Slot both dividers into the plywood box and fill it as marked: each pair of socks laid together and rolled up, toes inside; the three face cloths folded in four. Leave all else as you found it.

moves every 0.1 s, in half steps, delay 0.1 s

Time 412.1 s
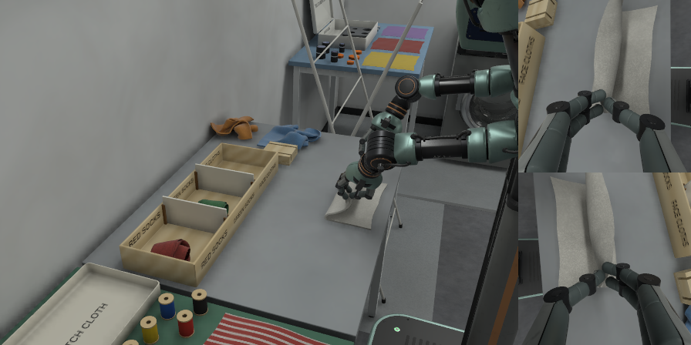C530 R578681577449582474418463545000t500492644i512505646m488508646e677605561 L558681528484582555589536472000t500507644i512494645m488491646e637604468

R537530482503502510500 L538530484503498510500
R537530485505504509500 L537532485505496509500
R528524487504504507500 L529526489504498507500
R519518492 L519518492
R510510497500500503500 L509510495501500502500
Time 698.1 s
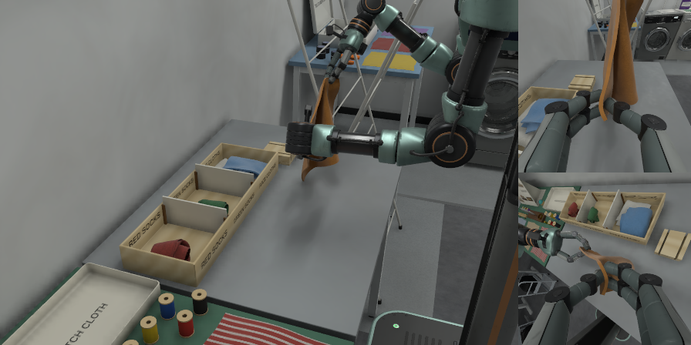C530 R549623590452577459483538591000t500493644i512507646m488506646e642615588 L529651556515545588597512478000t500507643i512492645m488492645e595615476

R516510494513478510500i500495498 L518486475489500506500
R518510493513478510500 L518484475491500508500
R516510492510478510500 L516486476491500508500
R515510493510478510500 L518486478489498506500
R516510494512478511500 L516484479489498506500
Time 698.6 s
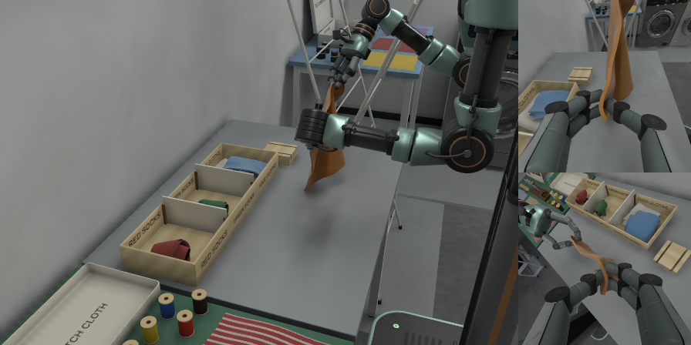C530 R552626588453578458461525589000t500493644i512507646m488506646e647615587 L533648549511554583596516477000t500507643i512492645m488492645e602615471

R516508494512478511500 L516484482489500506500
R515508493512478511500 L516484482488500507500
R513510494513478510500 L516484482488500507500
R513508494515478511500 L516484484489500506500
R515508493515476511500 L516482484489498506500
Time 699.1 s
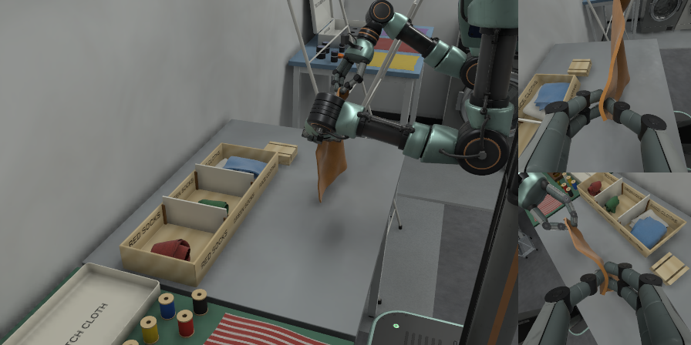C530 R556629587455578457441510580000t500493644i512507646m488506646e651615585 L537644543507564577595520476000t500507643i512492645m488492645e607614468

R518510493516476513500 L517480483488498507500
R518510493516474513500 L517478483486500509500
R515510493516474513500 L517478486488500507500
R513510494516474513500 L517480486487498506500
R515510493515476511500 L517480486487498506500
